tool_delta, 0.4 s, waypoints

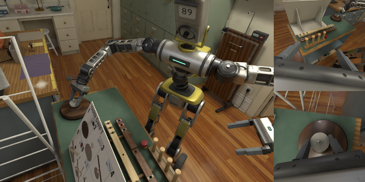R -346 705 743, -37 81 -45, -78 0 63, 54. L 382 498 363, -86 49 15, 21 7 97, 110. Base. Camera 783, 3 63 78, 100 -5 0

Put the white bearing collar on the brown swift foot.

R500500500500500500518 L500500500 B500500500
